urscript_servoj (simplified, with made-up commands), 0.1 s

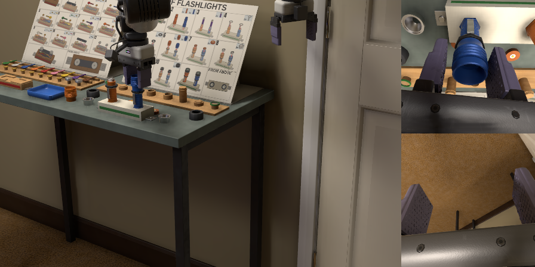R joints -48 3 0 132 0 -84 0, 103 -251 207, 0 -3 -100, 4 -100 3, 94. L joints -29 -3 -8 106 -6 -77 124, 191 171 103, 0 -1 -100, 89 45 -1, 45. Torso joints 761. Base. Camera -1505 541 609, 89 -29 -36, -31 -95 -1
right: servoj([-0.8383, 0.0587, -0.0028, 2.3028, 0.0033, -1.4644, 0.0063])
right: rq_move(0)
left: servoj([-0.5143, -0.0436, -0.1360, 1.8558, -0.0989, -1.3522, 2.1587])
left: rq_move(133)
set_torso([0.761])
set_base([0.000, 0.000, 0.0000])

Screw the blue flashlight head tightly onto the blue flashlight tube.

right: servoj([-0.8387, 0.0593, -0.0020, 2.3036, 0.0046, -1.4647, 0.0060])
left: servoj([-0.5163, -0.0493, -0.1355, 1.8588, -0.1120, -1.3493, 2.1702])
